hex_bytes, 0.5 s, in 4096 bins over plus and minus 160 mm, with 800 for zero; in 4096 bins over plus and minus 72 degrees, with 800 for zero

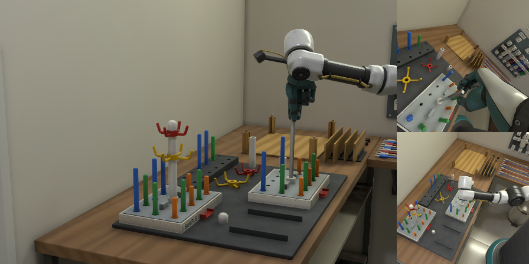R 263 308 1575, 0 100 0, 25 0 97, 13, tips 13 34 124, 25 61 126, 5 61 125, -10 42 57, -22 40 52. Base. Camera 541, 0 22 98, 100 0 0

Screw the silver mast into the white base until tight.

7FA7FF80D7FE7FD608D7880E8018007F17FD7FE80D7F67FD8027D984C7FC7FD82C800800800
